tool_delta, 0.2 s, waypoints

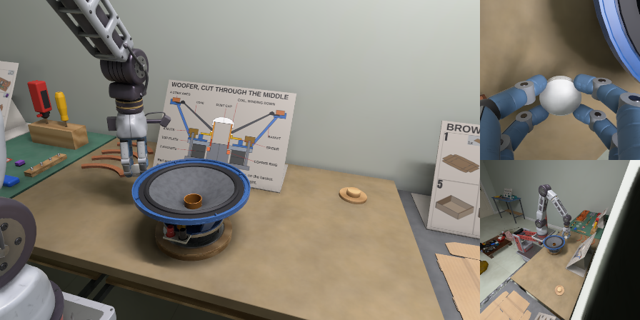R -246 375 684, -1 100 0, 24 0 -97, 26, tips 19 -21 146, 18 22 146, -18 22 146, -18 -21 146. Base. Camera 488, 2 45 89, 100 -5 0

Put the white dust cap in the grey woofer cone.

R512516458500500500485t500511497i500485495m500484495r500516495 B500500500
